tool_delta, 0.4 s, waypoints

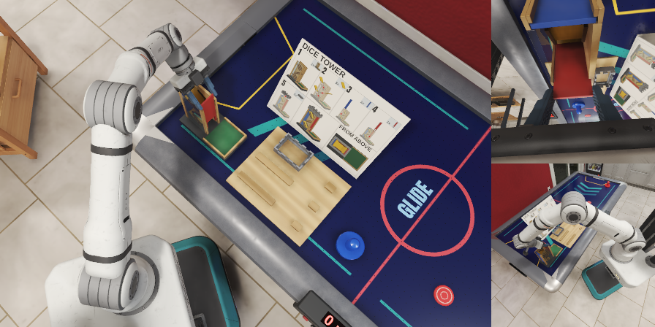R -121 1109 569, 42 82 -39, 68 0 74, 55. Base. Camera 2103, 0 95 31, 100 0 0

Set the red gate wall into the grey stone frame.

R506500510500500500489 B500500500
